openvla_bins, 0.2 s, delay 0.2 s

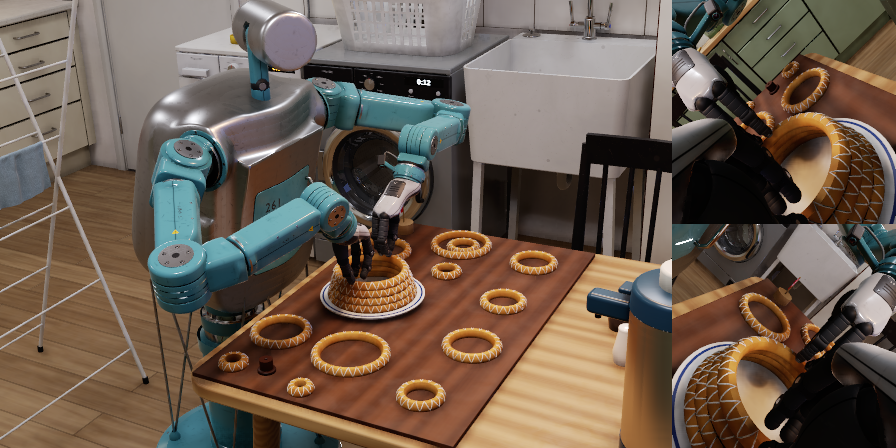R 35 96 1800, 9 89 45, 49 -43 76, 11, tips 15 35 124, 21 61 126, 4 61 126. L 105 46 1910, 2 94 33, 51 -29 81, 11, tips 15 -38 123, 21 -63 125, 4 -65 125. Base. Camera 881, -5 -92 -39

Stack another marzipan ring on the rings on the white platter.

139 140 95 128 128 128 48 128 128 128 128 128 128 128 128 128 139 140 94 128 128 128 46 128 128 128 128 128 128 128 129 128 128 128 128
